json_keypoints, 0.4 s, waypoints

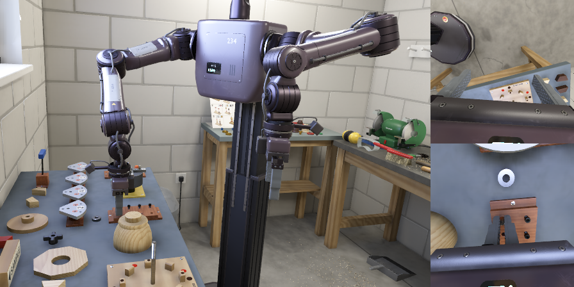R 474 -126 34, 0 0 -100, -58 -81 0, 8. L 439 381 252, 0 0 -100, 84 54 0, 110. Base. Camera 1192 745 552, -79 -56 -25, -59 80 7
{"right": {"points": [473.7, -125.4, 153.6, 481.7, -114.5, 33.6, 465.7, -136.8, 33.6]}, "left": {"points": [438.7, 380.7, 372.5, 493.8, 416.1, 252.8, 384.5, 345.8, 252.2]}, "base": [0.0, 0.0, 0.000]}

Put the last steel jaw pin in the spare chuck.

{"right": {"points": [473.7, -125.2, 157.9, 479.6, -117.4, 37.9, 467.9, -133.6, 38.0]}, "base": [0.1, 0.0, 0.000]}
